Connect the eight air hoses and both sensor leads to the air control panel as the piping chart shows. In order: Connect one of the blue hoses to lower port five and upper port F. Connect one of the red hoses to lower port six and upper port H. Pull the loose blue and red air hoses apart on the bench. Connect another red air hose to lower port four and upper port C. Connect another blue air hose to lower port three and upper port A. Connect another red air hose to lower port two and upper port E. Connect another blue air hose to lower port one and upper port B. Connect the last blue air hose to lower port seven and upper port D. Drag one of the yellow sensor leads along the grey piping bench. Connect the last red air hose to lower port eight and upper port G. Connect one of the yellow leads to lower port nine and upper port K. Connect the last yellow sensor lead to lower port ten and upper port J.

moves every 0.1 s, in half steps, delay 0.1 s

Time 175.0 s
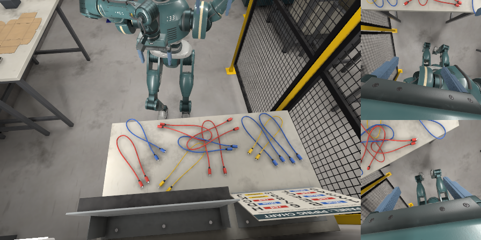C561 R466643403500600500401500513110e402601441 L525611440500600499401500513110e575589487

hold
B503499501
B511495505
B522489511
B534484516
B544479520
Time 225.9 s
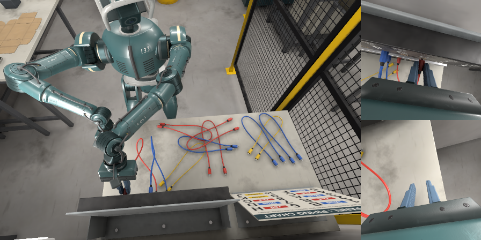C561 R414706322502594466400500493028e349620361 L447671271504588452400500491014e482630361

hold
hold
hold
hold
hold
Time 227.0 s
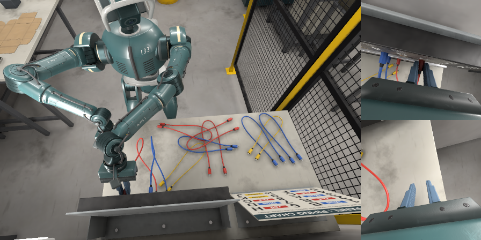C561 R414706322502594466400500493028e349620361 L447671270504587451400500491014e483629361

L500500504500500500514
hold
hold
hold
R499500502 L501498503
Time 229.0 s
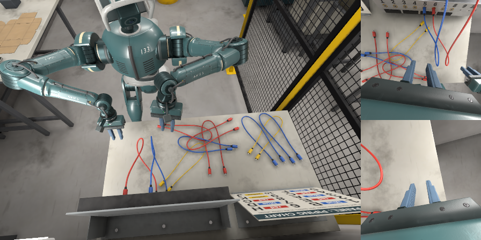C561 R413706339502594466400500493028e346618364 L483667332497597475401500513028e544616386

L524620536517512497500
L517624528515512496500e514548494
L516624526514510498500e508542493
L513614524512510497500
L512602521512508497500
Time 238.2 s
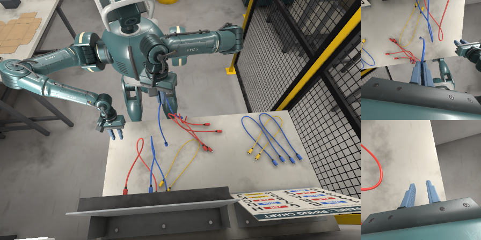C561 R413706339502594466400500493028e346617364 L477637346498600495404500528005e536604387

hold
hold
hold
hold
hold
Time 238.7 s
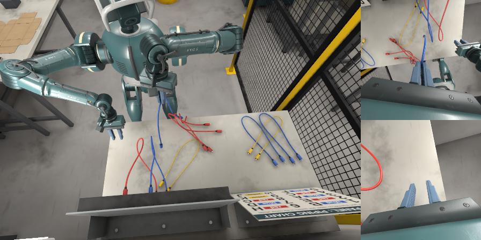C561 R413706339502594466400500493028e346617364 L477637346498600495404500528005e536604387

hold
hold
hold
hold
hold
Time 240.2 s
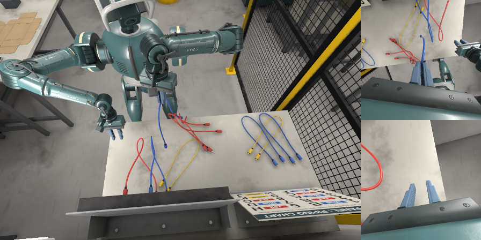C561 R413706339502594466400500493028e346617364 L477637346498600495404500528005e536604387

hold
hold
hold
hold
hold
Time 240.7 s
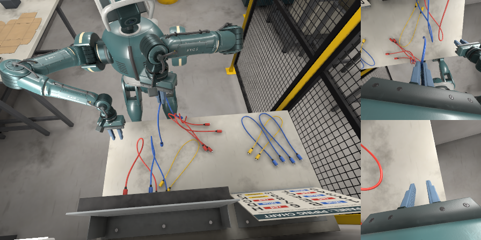C561 R413706339502594466400500493028e346617364 L477637346498600495404500528005e536604387

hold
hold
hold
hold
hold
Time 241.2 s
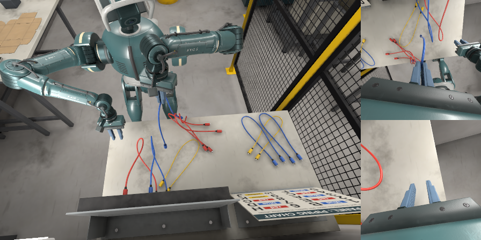C561 R413706339502594466400500493028e346617364 L477637346498600495404500528005e536604387

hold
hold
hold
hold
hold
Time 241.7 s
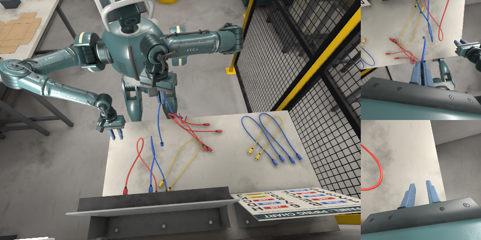C561 R413706339502594466400500493028e346617364 L477637346498600495404500528005e536604387

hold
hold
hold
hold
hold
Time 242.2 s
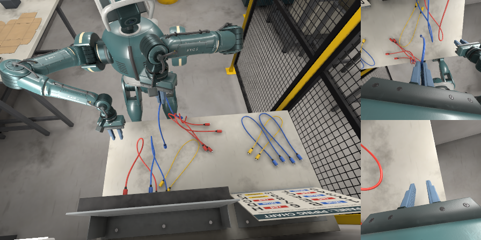C561 R413706339502594466400500493028e346617364 L477637346498600495404500528005e536604387

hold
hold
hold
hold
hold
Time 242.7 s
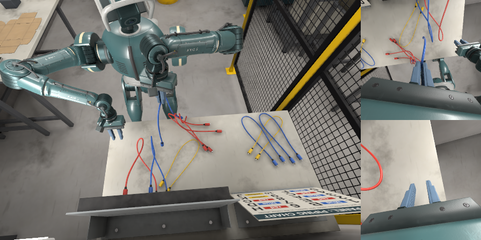C561 R413706339502594466400500493028e346617364 L477637346498600495404500528005e536604387

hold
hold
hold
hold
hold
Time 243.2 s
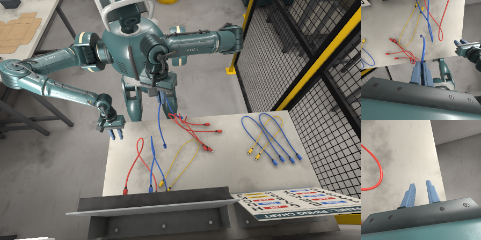C561 R413706339502594466400500493028e346617364 L477637346498600495404500528005e536604387

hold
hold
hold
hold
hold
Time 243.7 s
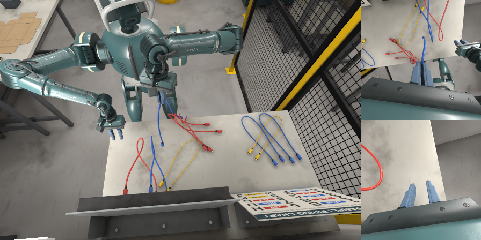C561 R413706339502594466400500493028e346617364 L477637346498600495404500528005e536604387

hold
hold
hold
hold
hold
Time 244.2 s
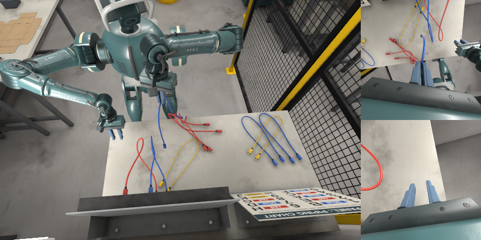C561 R413706339502594466400500493028e346617364 L477637346498600495404500528005e536604387

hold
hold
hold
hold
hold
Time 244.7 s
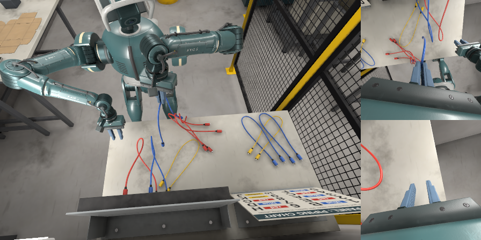C561 R413706339502594466400500493028e346617364 L477637346498600495404500528005e536604387

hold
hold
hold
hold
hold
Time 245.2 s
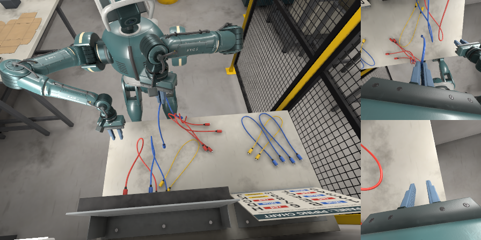C561 R413706339502594466400500493028e346617364 L477637346498600495404500528005e536604387

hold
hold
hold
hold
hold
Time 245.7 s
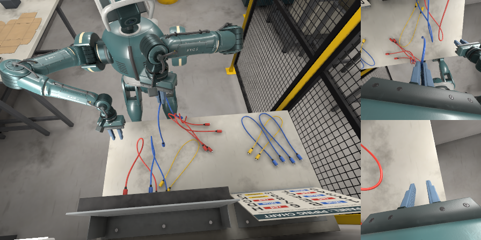C561 R413706339502594466400500493028e346617364 L477637346498600495404500528005e536604387

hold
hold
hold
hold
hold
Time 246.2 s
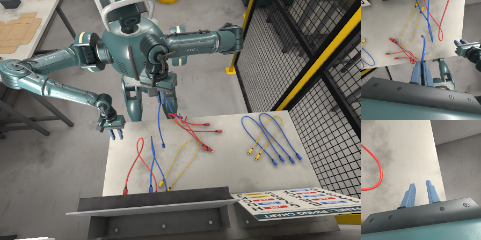C561 R413706339502594466400500493028e346617364 L477637346498600495404500528005e536604387

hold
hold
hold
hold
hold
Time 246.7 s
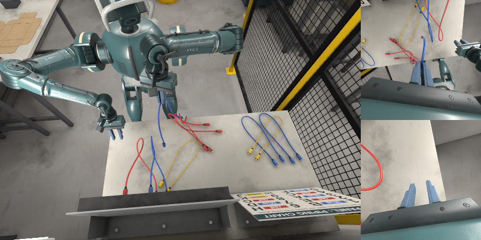C561 R413706339502594466400500493028e346617364 L477637346498600495404500528005e536604387

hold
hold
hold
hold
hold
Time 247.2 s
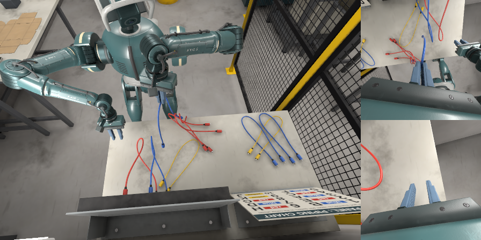C561 R413706339502594466400500493028e346617364 L477637346498600495404500528005e536604387

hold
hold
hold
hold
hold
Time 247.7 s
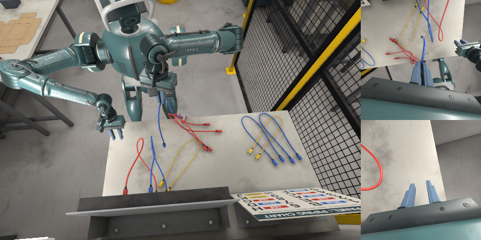C561 R413706339502594466400500493028e346617364 L477637346498600495404500528005e536604387

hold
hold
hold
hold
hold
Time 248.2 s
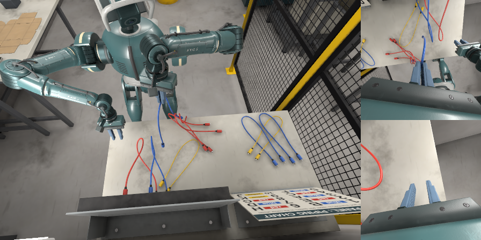C561 R413706339502594466400500493028e346617364 L477637346498600495404500528005e536604387

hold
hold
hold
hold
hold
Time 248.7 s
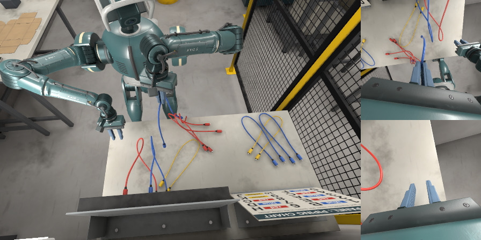C561 R413706339502594466400500493028e346617364 L477637346498600495404500528005e536604387

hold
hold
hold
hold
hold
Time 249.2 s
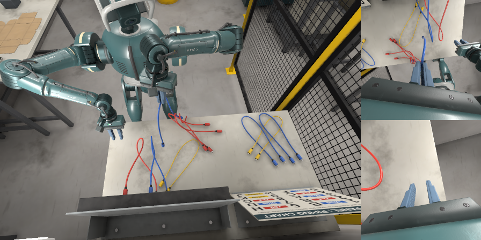C561 R413706339502594466400500493028e346617364 L477637346498600495404500528005e536604387

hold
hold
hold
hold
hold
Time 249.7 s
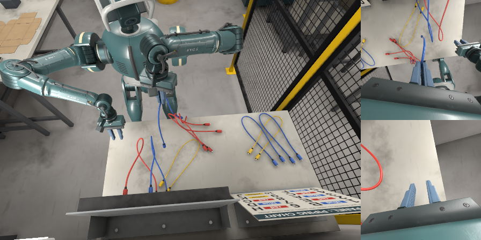C561 R413706339502594466400500493028e346617364 L477637346498600495404500528005e536604387

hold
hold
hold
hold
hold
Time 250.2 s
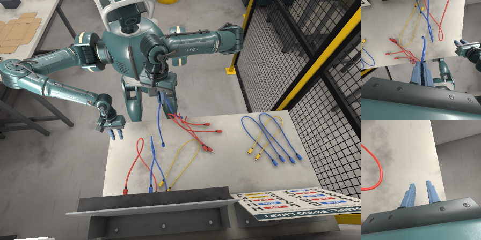C561 R413706339502594466400500493028e346617364 L477637346498600495404500528005e536604387

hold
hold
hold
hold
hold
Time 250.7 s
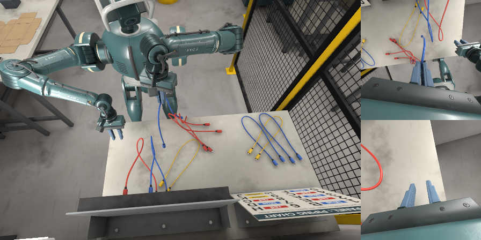C561 R413706339502594466400500493028e346617364 L477637346498600495404500528005e536604387

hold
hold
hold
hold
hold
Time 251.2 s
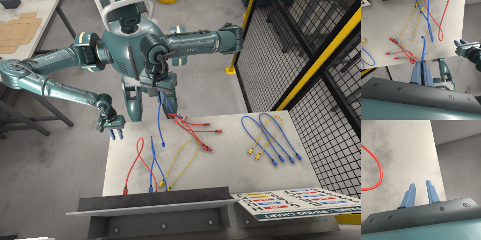C561 R413706339502594466400500493028e346617364 L477637346498600495404500528005e536604387

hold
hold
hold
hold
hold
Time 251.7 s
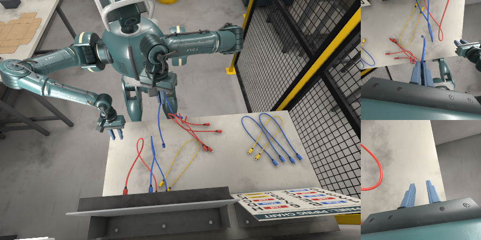C561 R413706339502594466400500493028e346617364 L477637346498600495404500528005e536604387

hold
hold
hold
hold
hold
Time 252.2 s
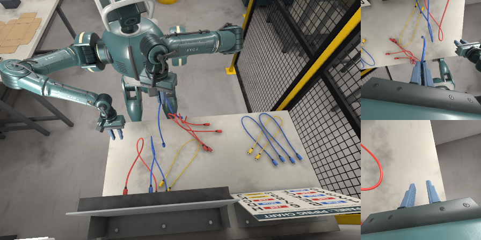C561 R413706339502594466400500493028e346617364 L477637346498600495404500528005e536604387

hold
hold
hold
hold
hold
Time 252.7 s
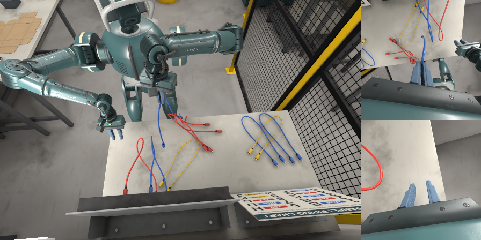C561 R413706339502594466400500493028e346617364 L477637346498600495404500528005e536604387

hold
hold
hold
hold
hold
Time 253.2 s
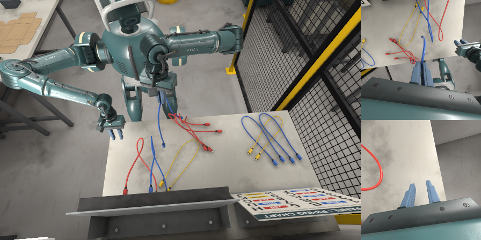C561 R413706339502594466400500493028e346617364 L477637346498600495404500528005e536604387

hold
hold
R540502524488476497503
R584506548478450496500
R613506564472434493500e572508466
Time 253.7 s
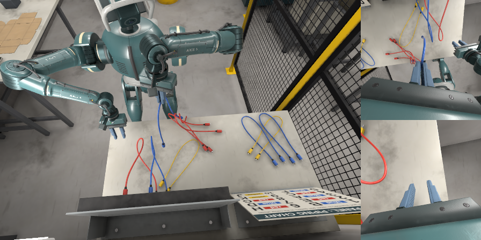C561 R418707342508592461402500482031e347618363 L477637346499600495404500528005e536604387

R622506569470428488500e579516465
R624506574471426481500e574530467
R625506577475426479500e570544470
R626506579478426476500e560554474
R625504581479426474500e553560477
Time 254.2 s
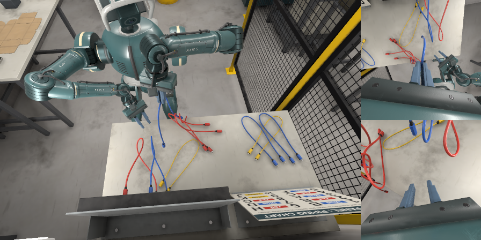C561 R450708361547577457432500427031e367623354 L477637346499600495404500528005e537604387

R621504580483428472500e549560482
R610502576489434472500e544556488
R579502557493450479500
R549502535496468485500 L500500500
R527502518498482490500
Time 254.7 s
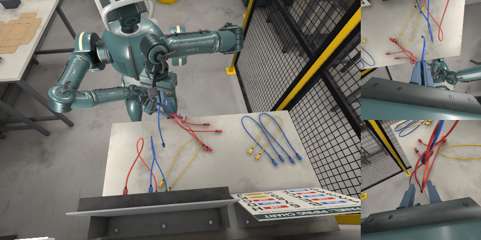C561 R476709379579560484480500402031e379637350 L478637346498600495404500528005e536604387

R515500510500490496500
hold
hold
hold
hold
hold
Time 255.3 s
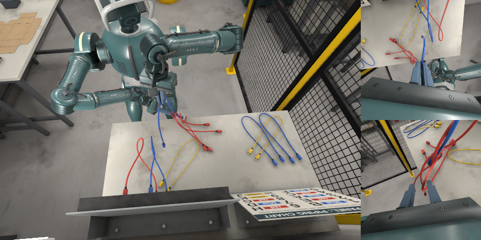C561 R479709381581557489487500401031e380640350 L477637346498600495404500528005e537604387

R513510495
R526520493
R533524492
R532524493e530518502
R532522493e532516502 Le499498502
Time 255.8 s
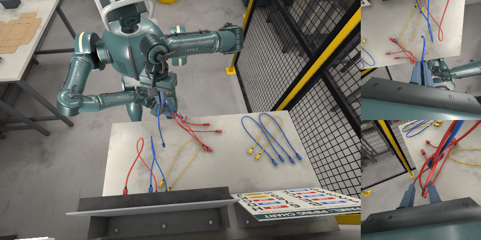C561 R485713380581557489487500401031e384643350 L477637346498600495404500528005e536604387

R533522496e532516502
R532522498
R528524498
R517514497
hold
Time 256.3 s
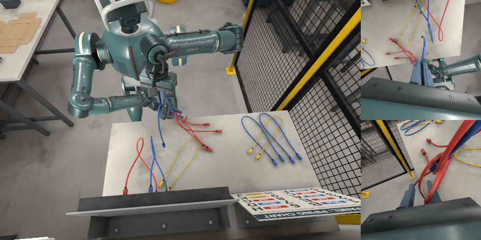C561 R493718379581557489487500401031e392648351 L477637346498600496404500528005e536604388

hold
R500498500500500500469
hold
hold
hold
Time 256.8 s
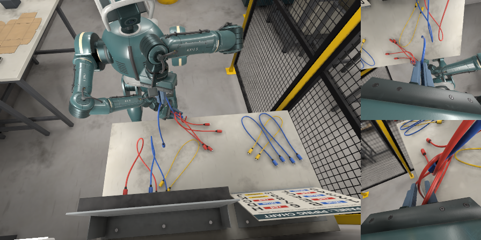C561 R493718379581557489487500401017e392649351 L477637346498600495404500528005e536604388

hold
R500500500
hold
hold
hold
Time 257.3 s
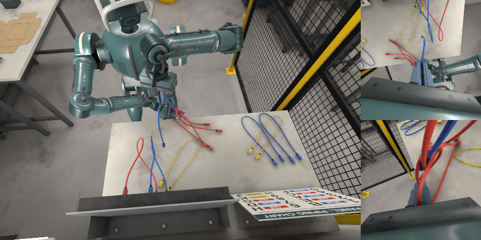C561 R493718379581557489487500401006e392649351 L477637346498600495404500528005e536604388

hold
hold
hold
hold
hold
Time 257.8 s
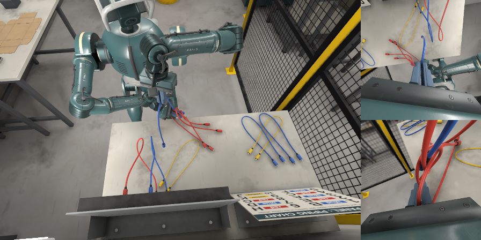C561 R493718379581557489487500401006e392649351 L477637346498600495404500528005e536604388

hold
hold
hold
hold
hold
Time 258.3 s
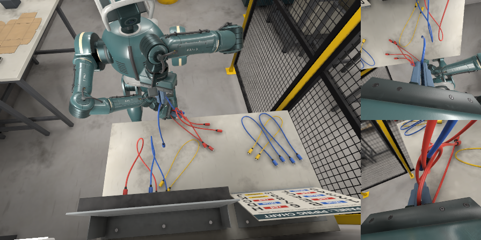C561 R493718379581557489487500401006e392649351 L477637346498600495404500528005e536604388

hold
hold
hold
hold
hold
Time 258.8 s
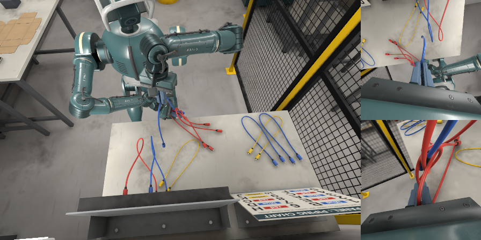C561 R493718379581557489487500401006e392649351 L477637346498600495404500528005e536604388

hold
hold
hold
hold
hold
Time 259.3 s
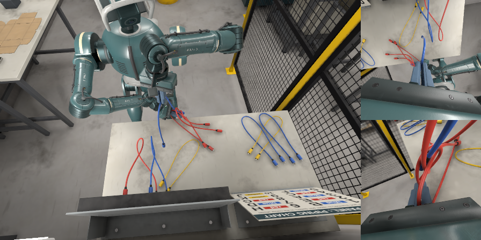C561 R493718379581557489487500401006e392649351 L477637346498600495404500528005e536604388

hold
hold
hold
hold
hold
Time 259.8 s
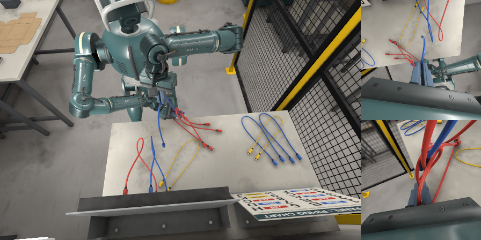C561 R493718379581557489487500401006e392649351 L477637346498600495404500528005e536604388

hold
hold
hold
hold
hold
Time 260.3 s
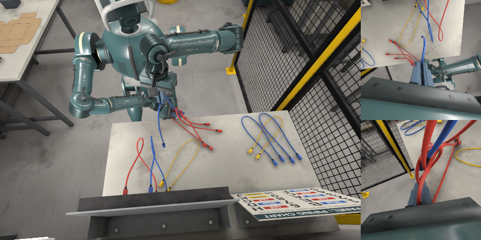C561 R493718379581557489487500401006e392649351 L477637346498600495404500528005e536604388

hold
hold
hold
L497484492
L496468485
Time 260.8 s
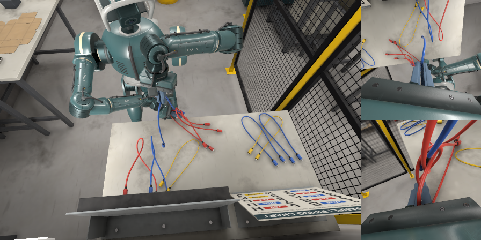C561 R493718379581557489487500401006e392649351 L477637346498600496404500528005e536604388

L494458479
L494458479498500499500
L494458479
L496460480e470474503
L497460479e467468508
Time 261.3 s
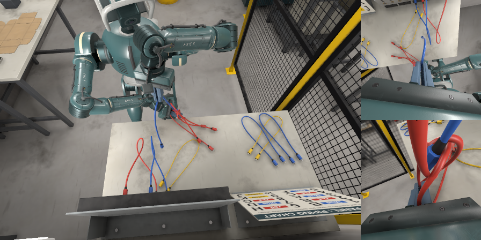C561 R493718379581557489487500401006e392649351 L476626340498600495404500528005e531601386

L496462480e467472504
L495466482e470480501
L498474486e475482501
L500482491501500498500e480486504
L498488495e487488505
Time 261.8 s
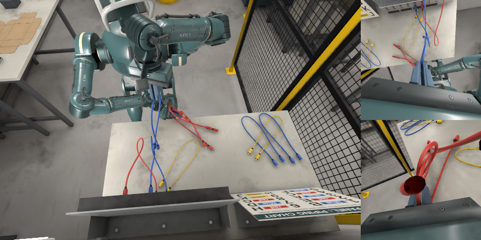C561 R493718379581557489487500401006e392649351 L476617336498600495404500528005e523595387

Le494492504
hold
hold
hold
hold
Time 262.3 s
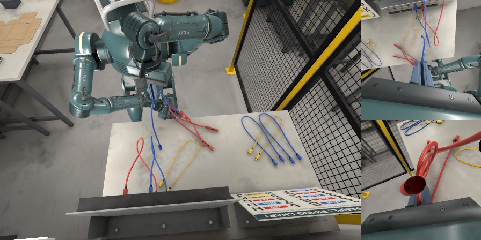C561 R493718379581557489487500401006e392649351 L475617336499600495404500528005e521593388

hold
hold
hold
hold
hold
